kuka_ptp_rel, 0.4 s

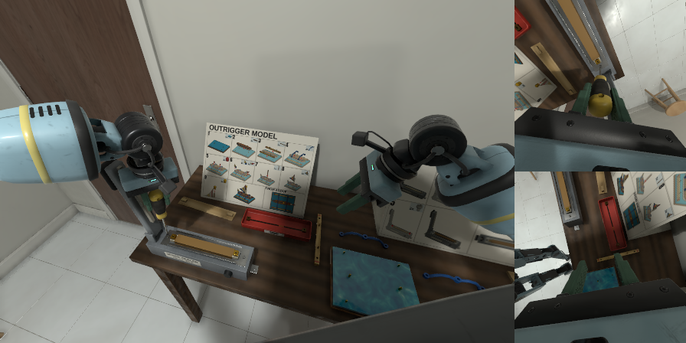R joints 42 59 -18 125 -95 91 -15, 391 -275 272, 22 41 -88, 88 -47 1, 50. L joints 112 29 -111 93 -87 81 -95, 500 175 230, 7 14 -99, -40 91 10, 33. Torso joints 509. Base. Head -10 41. Camera 108 -15 642, 74 -14 -66, -18 -98 0

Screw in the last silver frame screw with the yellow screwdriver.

R: GRIP(60.2)
L: PTP_REL {A1 0.24, A2 0.12, A3 -0.26, A4 0.33, A5 0.11, A6 0.08, A7 47.42}
L: GRIP(0.0)
